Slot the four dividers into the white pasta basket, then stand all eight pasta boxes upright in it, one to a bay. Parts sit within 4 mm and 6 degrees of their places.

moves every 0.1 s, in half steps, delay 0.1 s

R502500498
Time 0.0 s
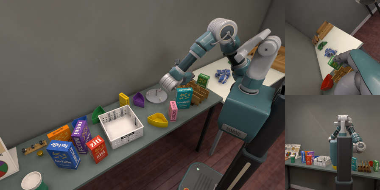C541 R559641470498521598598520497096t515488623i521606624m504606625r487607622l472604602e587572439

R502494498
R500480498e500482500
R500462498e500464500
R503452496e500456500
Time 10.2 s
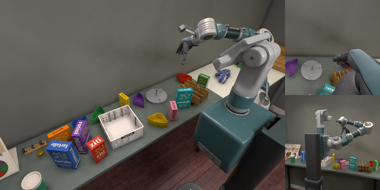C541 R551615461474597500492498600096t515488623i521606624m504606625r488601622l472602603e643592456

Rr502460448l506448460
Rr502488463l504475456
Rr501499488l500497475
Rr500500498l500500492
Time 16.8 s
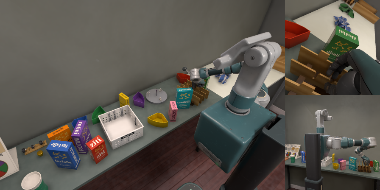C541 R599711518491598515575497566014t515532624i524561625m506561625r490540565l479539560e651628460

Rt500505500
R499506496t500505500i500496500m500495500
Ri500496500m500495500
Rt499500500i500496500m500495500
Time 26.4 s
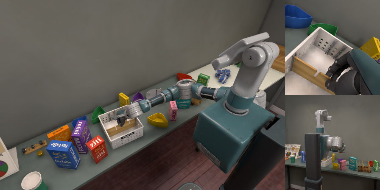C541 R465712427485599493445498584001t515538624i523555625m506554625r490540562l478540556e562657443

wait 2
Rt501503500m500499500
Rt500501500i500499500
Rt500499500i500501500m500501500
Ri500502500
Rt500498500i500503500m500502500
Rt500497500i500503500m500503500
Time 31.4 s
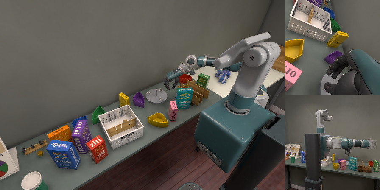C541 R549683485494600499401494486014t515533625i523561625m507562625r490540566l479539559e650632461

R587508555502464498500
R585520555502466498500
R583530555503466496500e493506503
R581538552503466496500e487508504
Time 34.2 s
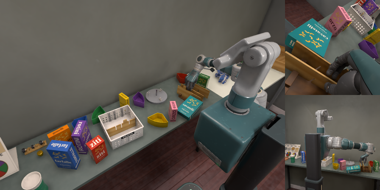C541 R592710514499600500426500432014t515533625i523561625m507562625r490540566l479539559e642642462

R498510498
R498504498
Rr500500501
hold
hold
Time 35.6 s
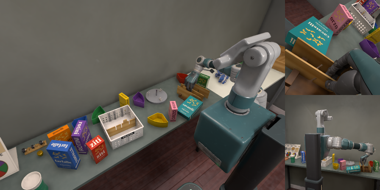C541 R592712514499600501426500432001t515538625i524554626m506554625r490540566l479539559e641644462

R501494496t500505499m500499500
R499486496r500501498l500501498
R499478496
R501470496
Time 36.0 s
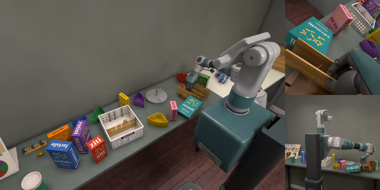C541 R592711514499600500426500432001t515539625i523555625m506555626r490540563l478539557e642643462

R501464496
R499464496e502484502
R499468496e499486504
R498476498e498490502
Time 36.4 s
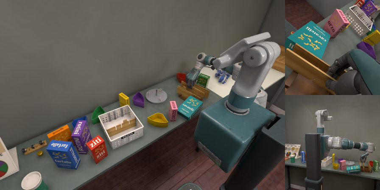C541 R592705514499600501426500432001t515539625i523555626m506555626r490541562l478540556e644640462

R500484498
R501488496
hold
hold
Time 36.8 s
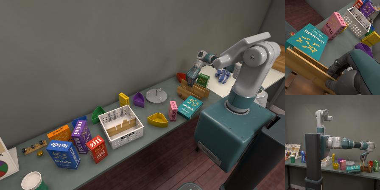C541 R592701514499600501426500432001t515539625i523555626m506555626r490541562l478540556e644639462

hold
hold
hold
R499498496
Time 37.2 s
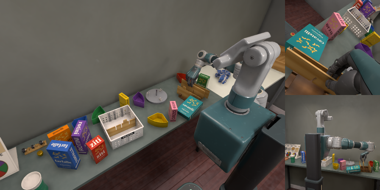C541 R592701514499600500426500432001t515539625i523555626m506555626r490541562l478540556e645639462

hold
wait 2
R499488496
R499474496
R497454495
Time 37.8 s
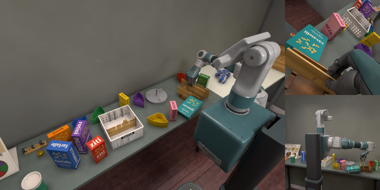C541 R592699514499600500426500432001t515539625i523555626m506555626r490541562l478540556e645638462

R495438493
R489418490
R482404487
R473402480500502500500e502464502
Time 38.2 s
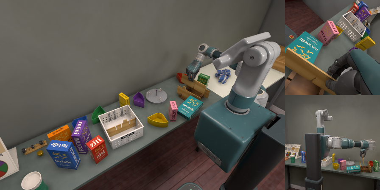C541 R590685513499600501426500432001t515539625i523555626m506555626r490541562l478540556e647634462

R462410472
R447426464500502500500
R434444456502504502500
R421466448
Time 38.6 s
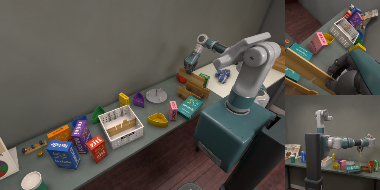C541 R581668507499600501425500433001t515539625i523555626m506555626r490541562l478540556e647628462

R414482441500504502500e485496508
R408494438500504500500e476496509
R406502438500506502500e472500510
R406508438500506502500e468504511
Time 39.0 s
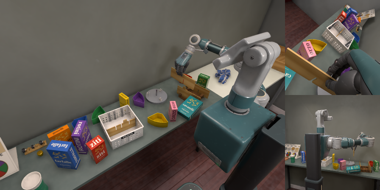C541 R562664495499600502423500436001t515539625i523555626m506555626r490541562l478540556e644627463

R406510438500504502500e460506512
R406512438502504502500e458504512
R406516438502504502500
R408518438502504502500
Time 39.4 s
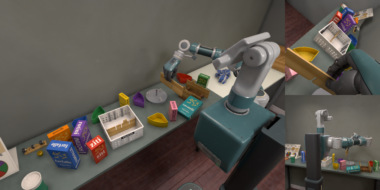C541 R542667482498600502421499439001t515539625i523555626m506555626r490541562l478540556e636627466

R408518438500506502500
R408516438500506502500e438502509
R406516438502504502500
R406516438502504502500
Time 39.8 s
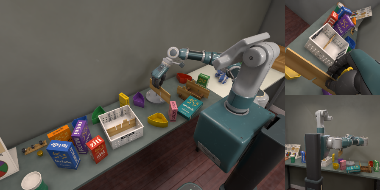C541 R523671469497600502419499442001t515539625i523555626m506555626r490541562l478540556e623628468

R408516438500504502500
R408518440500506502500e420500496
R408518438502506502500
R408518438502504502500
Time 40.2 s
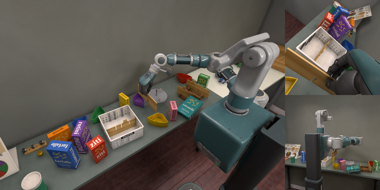C541 R503675456496600502417498444001t515539625i523555626m506555626r490541562l478540556e606629468

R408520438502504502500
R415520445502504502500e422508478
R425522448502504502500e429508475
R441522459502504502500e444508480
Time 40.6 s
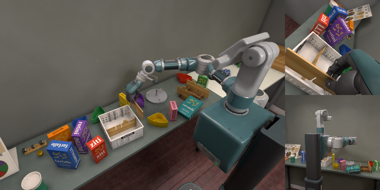C541 R484679444495600503415498447001t515539625i523555626m506555626r490541562l478540556e588630464

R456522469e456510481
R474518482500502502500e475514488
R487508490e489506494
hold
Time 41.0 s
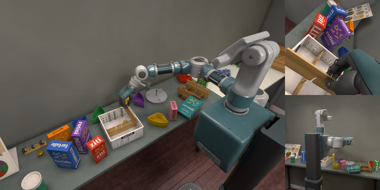C541 R475684439495600503414497448001t515539625i523555626m506555626r490541562l478540556e579631460

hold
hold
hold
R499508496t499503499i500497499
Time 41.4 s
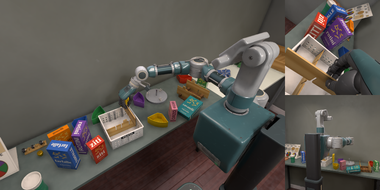C541 R475684439494600503414497448001t515539625i523555626m506555626r490541562l478540556e579632460

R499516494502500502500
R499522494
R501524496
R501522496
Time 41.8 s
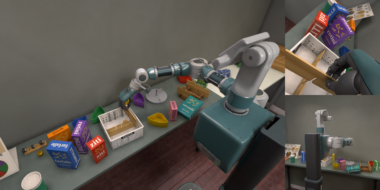C541 R475688438493600504414496448001t515539625i524555625m506555626r490541562l478540556e579633460

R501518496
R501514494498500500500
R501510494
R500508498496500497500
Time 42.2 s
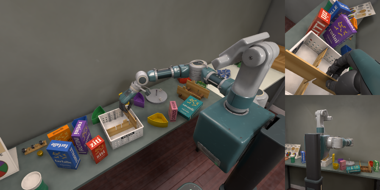C541 R475692438493600503415496448001t514539625i524554625m506555626r490541562l478540556e579636460

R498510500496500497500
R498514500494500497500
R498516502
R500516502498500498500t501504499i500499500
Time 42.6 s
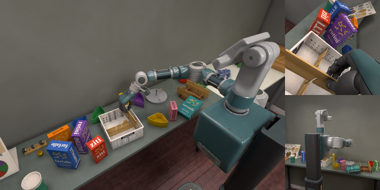C541 R475693438494600499414495449001t514539625i524554625m506555625r490541561l478540556e578638459

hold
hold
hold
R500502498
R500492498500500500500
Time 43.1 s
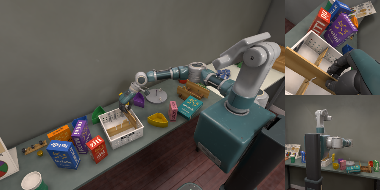C541 R475693439495600499414495448001t515539625i524554625m506555625r490541561l478540556e578639459

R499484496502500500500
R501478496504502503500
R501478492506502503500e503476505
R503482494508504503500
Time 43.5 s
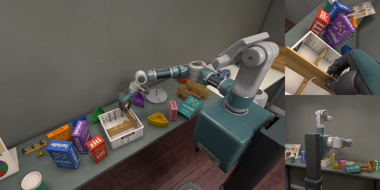C541 R475690439494600501414495449001t515539625i524555626m506555626r490541562l478540556e579636460

R501484494508504503500
R501488494508504503500
R501492496508504501500
R501494496506502501500
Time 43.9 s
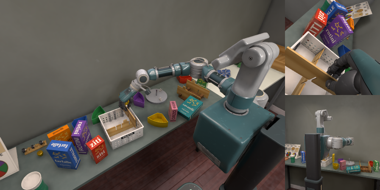C541 R475688438492599506413496451001t515539625i524555626m506555626r490541562l478540556e579632461

hold
hold
hold
R500502498
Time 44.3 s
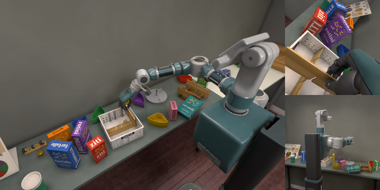C541 R475687438491599509413497452001t515539625i524555626m506555626r490541562l478540556e579631461

R502504498
R503506496502502502500t501504498i499498499
R501506496
R501504496
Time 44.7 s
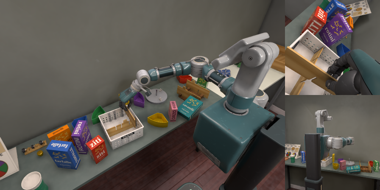C541 R475688438490599509412496452001t515539624i524555625m506555626r490541562l478540556e580631461

hold
hold
hold
R499502496502496502500
R499504496501494504500
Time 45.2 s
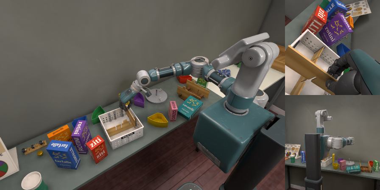C541 R475689438490599509412496452001t515539624i523555625m506555626r490541562l478540556e580631461

R501506496
R500506498
R500512498
R501516496
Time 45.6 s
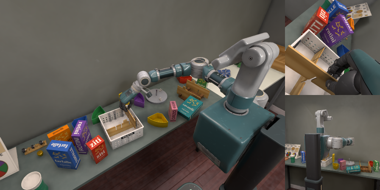C541 R475690438488599509414495450001t515539624i523555625m506555626r490541562l478540556e581633461

R501514494
R501508494
R501508496496498497500
R498510500494498497500
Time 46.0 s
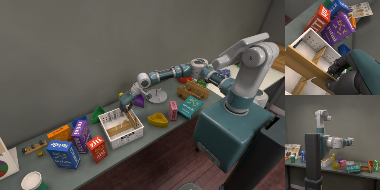C541 R475693438488599509414495450001t515539624i523555625m506555626r490541562l478540556e581635461

R495512503494500497500
R496512501
R498508500
hold
